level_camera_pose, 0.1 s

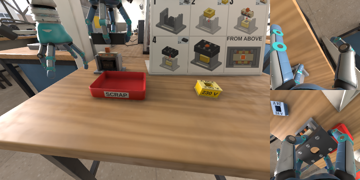R -77 25 330, 0 100 0, -4 0 -100, 52, tips 0 -32 123, 50 0 123, 0 33 123, -51 0 123. L -241 115 313, -2 100 0, -98 -2 -20, 105, tips 0 60 124, 96 0 109, 0 -59 123, -96 0 109. Base. Head -12 34. Camera 148, 0 57 82, 100 0 0
R481506332500600500496500400052t500500500i500500500m500500500r500500500 L440529328498600500402498480105t500500500i500500500m500500500r500500500 B500500500 E500500

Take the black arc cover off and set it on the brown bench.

R491509321500600500503500400037t500531484i449501480m500456473r552501481 L437521328497600500402498481089t500495500m500512500
